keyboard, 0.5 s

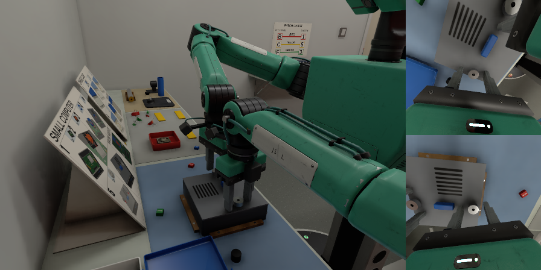R 43 362 579, 0 100 0, -56 0 83, 49. L 88 362 451, 0 100 0, 82 0 57, 49. Base. Camera 430, 1 40 92, 100 -1 0

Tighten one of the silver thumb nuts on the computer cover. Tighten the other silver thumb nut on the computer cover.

R> q33 x49 L> q33 x49
